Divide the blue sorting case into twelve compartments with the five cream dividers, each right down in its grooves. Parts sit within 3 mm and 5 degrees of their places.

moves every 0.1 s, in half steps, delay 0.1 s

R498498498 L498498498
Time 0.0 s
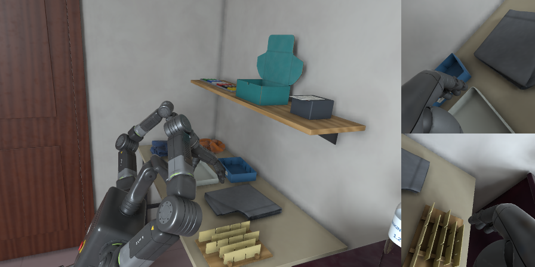C518 R512625483500600500599500514096t515488623i521606624m504606625r487607622l472604602e493618413 L489639596500600500401500486096t515512623i521394624m504394625r487393622l472396602e410643607

R495492497 L495490497
R491476496500500498500e494480501 L493476496500500498500e490478498
R489458496e490462498 L489458496e482456498
R487444495501500496500e490450500 L489444496501500496500e478438498
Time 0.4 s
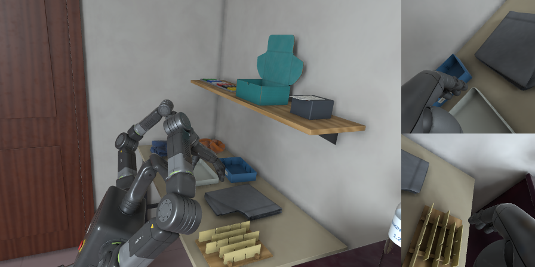C518 R511621483500600500599500514096t515488623i521606624m504606625r487607622l472604602e493617413 L489635596500600500401500486096t515512623i521394624m504394625r487393622l472396602e409641606

R493444496e493454505 L493442496e483432495
R500448498e495456505 L500446498e485432493
R502456498e495460503 L502454498e487438495
R502458498e494458501 L502458498e486442497
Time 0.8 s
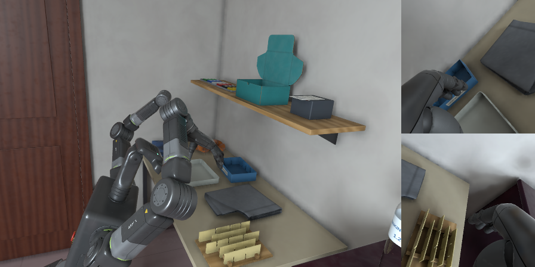C518 R510609483502600500599498514096t515488623i521606624m504606625r487607622l472604602e490606414 L487623596501600500401501486096t515512623i521394624m504394625r487393622l472396602e405627605

R500456498e492458500 L500456498e484440497
R500456498e492458500 L498456498e487440495
R500460498e492460500 L500458498e489444496
R503464496e494464499 L502464498500500500500e492448498
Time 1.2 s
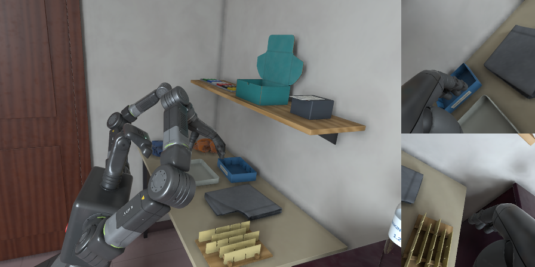C518 R510600483502600500599498514096t515488623i521606624m504606625r487607622l472604602e488597414 L488614596501600500401501486096t515512623i521394624m504394625r487393622l472396602e402614604

R507466497500500502500e496466499 L504466499500500502500e494448499
R506474499e498468498 L507472497e494452501
R506488499500500502500e502482498 L507486497e496468501
L502498498500500500500e500490502
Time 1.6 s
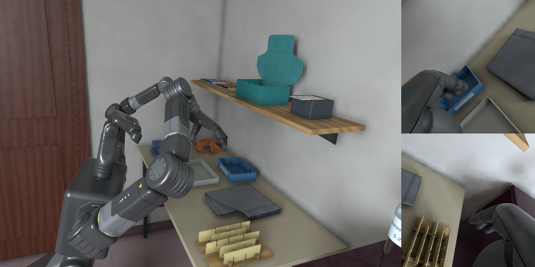C518 R511594483500600500599500514096t515488623i521606624m504606625r487607622l472604602e487590413 L489608596500600500401500486096t515512623i521394624m504394625r487393622l472396602e400602604

R503502496 Le502502500
hold
R496494497
hold
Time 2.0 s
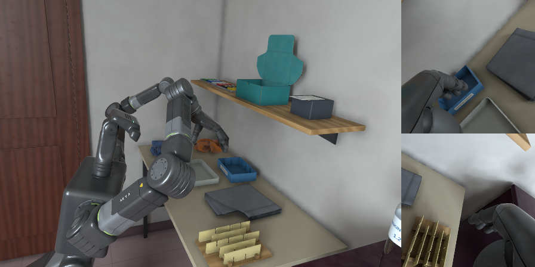C518 R512595483500600500599500514096t515488623i521606624m504606625r487607622l472604602e488590413 L490609596500600500401500486096t515512623i521394624m504394625r487393622l472396602e400601604

B500501502
B502505509
B504511520
B506517531
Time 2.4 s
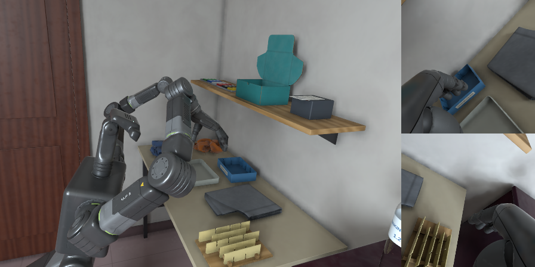C518 R512595486500600500599500516096t515488623i521606624m504606625r487607622l472604602e489589415 L487608598500600500401500484096t515512623i521394624m504394625r487393622l472396602e399601605

R499498506500500500500 B508523540
B510528548
B511532557
B511536564
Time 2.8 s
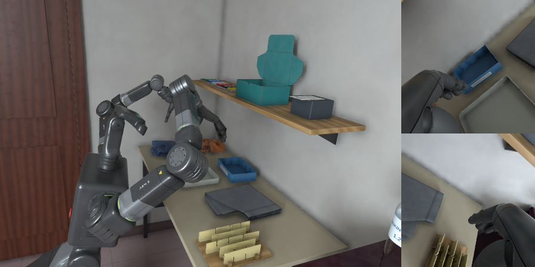C518 R512595512500600500596500528096t515488623i521606624m504606625r487607622l472604602e497589435 L473609620500600500404500472096t515512623i521394624m504394625r487393622l472396602e386601613

B512539570
B513541573
B513543576
B514545579
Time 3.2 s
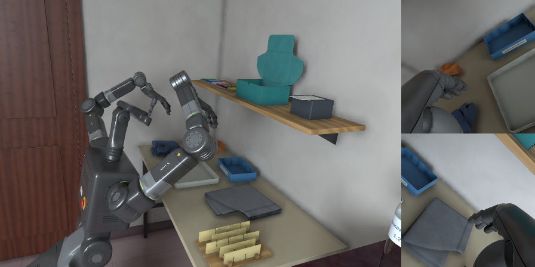C518 R505595552500600500588500548096t515488623i521606624m504606625r487607622l472604602e506589473 L443609650500600500412500452096t515512623i521394624m504394625r487393622l472396602e360601624

B514545580
B514544579
B513542575
B512540571
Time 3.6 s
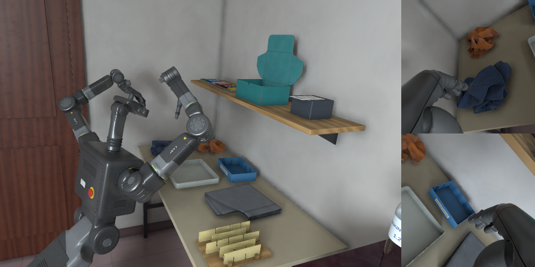C518 R486595595500600500574500568096t515488623i521606624m504606625r487607622l472604602e506589518 L403609675500600500427500432096t515512623i521394624m504394625r487393622l472396602e329601630

B511537565
B511533560
B510529552
B508524543
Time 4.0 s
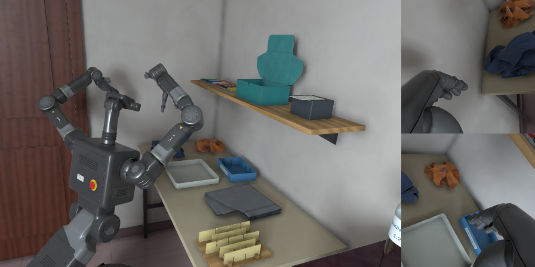C518 R463595625500600500559500581096t515488623i521606624m504606625r487607622l472604602e498589555 L367609687501600500441500419096t515512623i521394624m504394625r487393622l472396602e301601628

B507519534
B505513524
B503508514
hold
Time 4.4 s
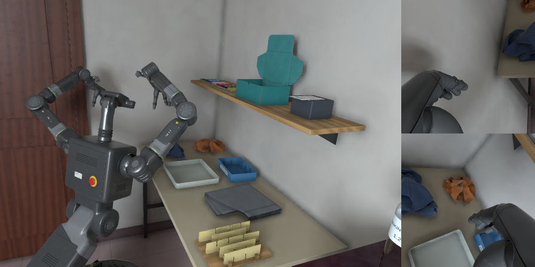C518 R451595638500600500551500586096t515488623i521606624m504606625r487607622l472604602e491589574 L349609691500600500449500414096t515512623i521394624m504394625r487393622l472396602e287601626

hold
hold
hold
hold
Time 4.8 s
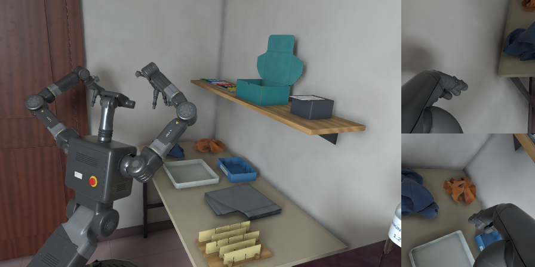C518 R451595638500600500551500586096t515488623i521606624m504606625r487607622l472604602e490589575 L349608690500600500449500414096t515512623i521394624m504394625r487393622l472396602e286601625

hold
hold
hold
hold
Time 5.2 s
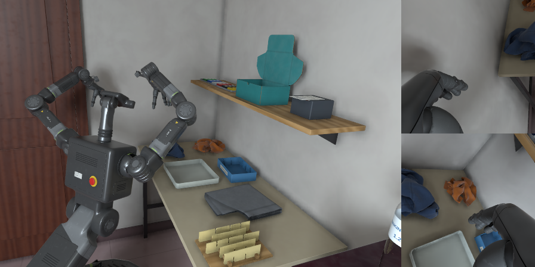C518 R451595638500600500551500586096t515488623i521606624m504606625r487607622l472604602e490589576 L348609691500600500449500414096t515512623i521394624m504394625r487393622l472396602e286601625

hold
Ri501500500m501500500r500484501l500495502 L500498498
Ri502500500r500456492l502471507
R500498498i502500500m502500500r502439465l506443491
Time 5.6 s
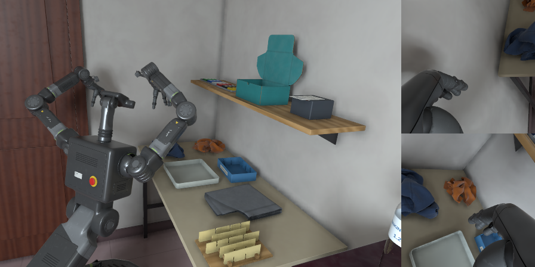C518 R451595638500600500551500586096t515488623i522605624m504606625r487595623l472600604e490589576 L348609691500600500449500414096t515512623i521394624m504394625r487393622l472396602e286601625

Rr503454448l507443463
Rl504469455
Rr501497482l500493469
Rl500500490
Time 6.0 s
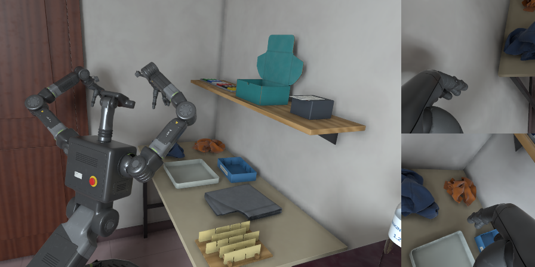C518 R451595638500600500551500586096t515488623i523606624m506606625r490539571l478538567e490589576 L348609691500600500449500414096t515512623i521394624m504394625r487393622l472396602e286601626

Rr500501496l501501495
Rr500501496
R501500496500498502500l500501499
R498500498501498504500l500500499
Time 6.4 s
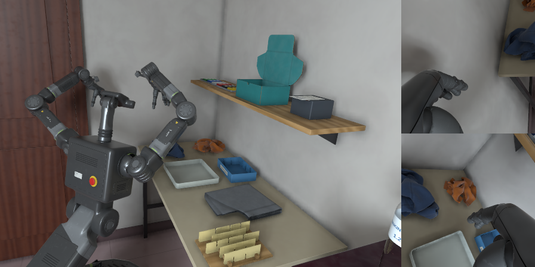C518 R451595638500600500551500586096t515488623i523606624m506606625r490540567l479539560e490589576 L348609691500600500449500414096t515512623i521394624m504394625r487393622l472396602e286601626

R498500500501496506500l500499500
R498502502500494508500l501500500e505502497
R495502503500494512500
R493502503501494515500e509504496
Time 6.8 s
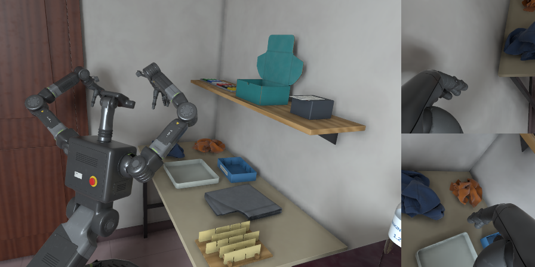C518 R450595639495600500548503588096t515488623i523606624m506606625r490540566l479539560e491590576 L348609691500600500449500414096t515512623i521394624m504394625r487393622l472396602e286601626

R493504505501492516500e511506494
R491502504500490520500e514508493
R489502504502488523500e516510493
R487500504503488525500e518510491
